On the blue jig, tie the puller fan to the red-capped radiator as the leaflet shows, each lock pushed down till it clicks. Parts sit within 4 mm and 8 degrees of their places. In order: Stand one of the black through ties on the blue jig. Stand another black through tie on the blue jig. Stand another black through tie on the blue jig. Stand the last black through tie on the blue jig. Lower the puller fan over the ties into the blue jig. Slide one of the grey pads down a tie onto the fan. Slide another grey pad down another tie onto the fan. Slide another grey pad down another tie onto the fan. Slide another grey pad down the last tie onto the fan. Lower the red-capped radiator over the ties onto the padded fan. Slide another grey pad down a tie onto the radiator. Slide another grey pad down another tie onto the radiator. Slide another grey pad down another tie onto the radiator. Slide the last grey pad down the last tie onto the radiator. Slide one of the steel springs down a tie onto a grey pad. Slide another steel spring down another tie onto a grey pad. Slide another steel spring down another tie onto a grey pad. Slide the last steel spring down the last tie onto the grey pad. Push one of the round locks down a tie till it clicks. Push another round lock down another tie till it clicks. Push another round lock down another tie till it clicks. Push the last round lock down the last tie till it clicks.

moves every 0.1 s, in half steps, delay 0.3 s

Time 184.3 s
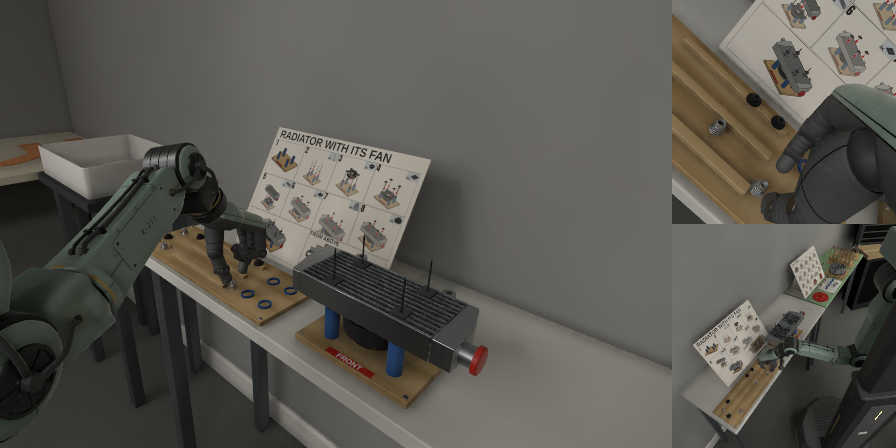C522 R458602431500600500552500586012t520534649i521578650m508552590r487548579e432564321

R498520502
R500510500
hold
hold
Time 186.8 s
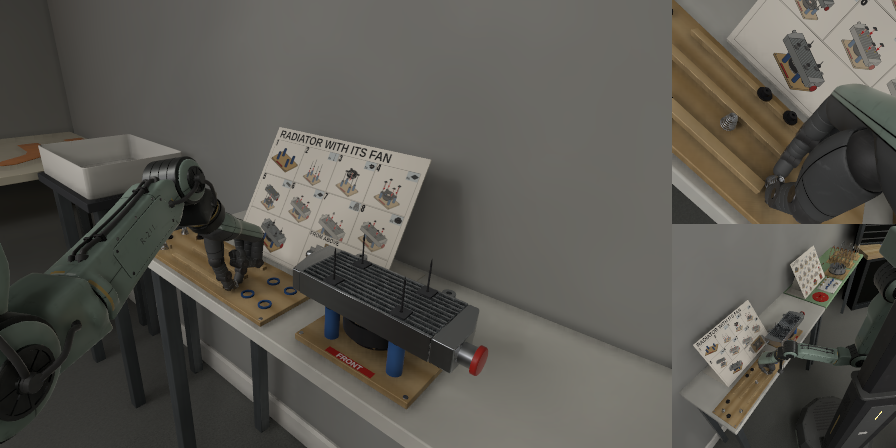C522 R457607432500600500552500586000t519544649i521571650m508552582r487549573e432564320

R556440462
R563436454
R565432452500502500500
R566432452
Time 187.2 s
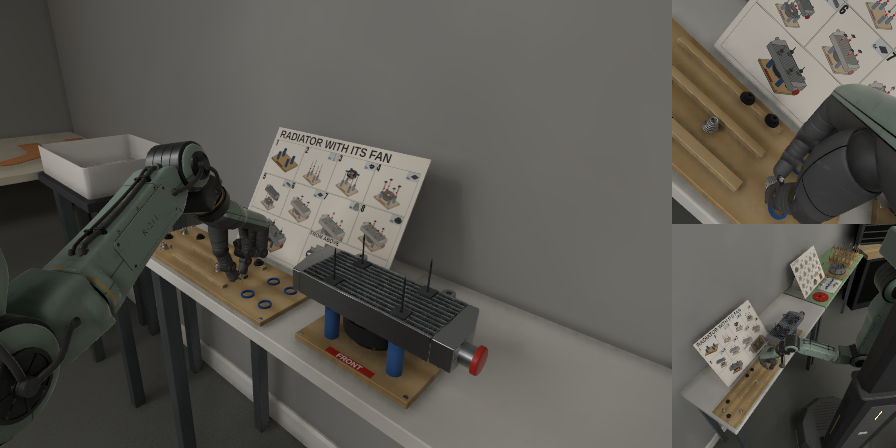C522 R461599429500600500552500586000t519544649i521571650m508552581r486550572e432564319

R567432453498502500500
R567432453498502500500
R568434451
R570436449498502498500
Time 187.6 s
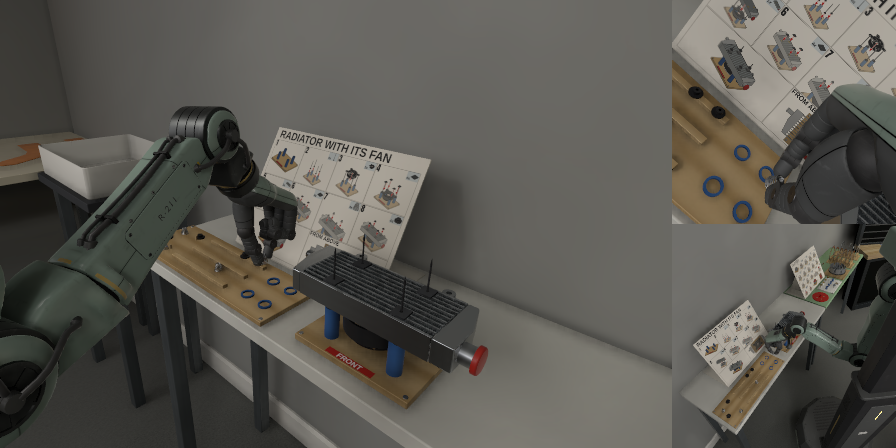C522 R476584419500600501552499585000t519544649i521571650m508552581r486550572e433564319

R572446448
R574458448498502500500
R567470453
R551486465
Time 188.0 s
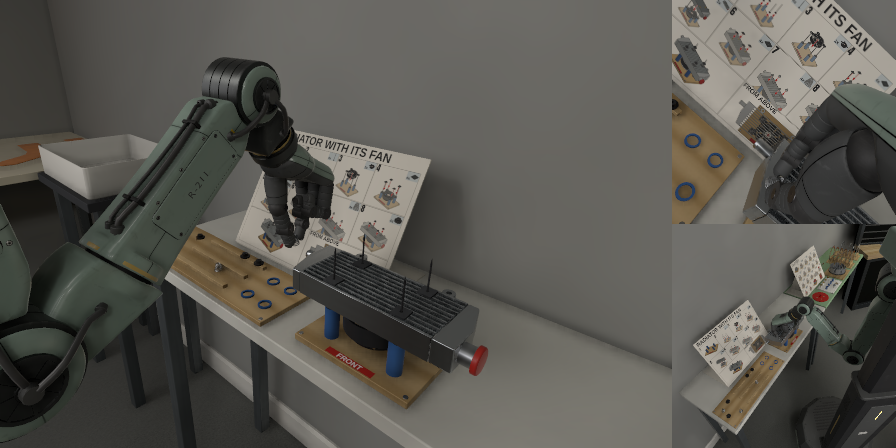C522 R491569408500600501553499585000t519544649i521571650m508552581r486550572e437564324

R531496478
R513498492
hold
hold
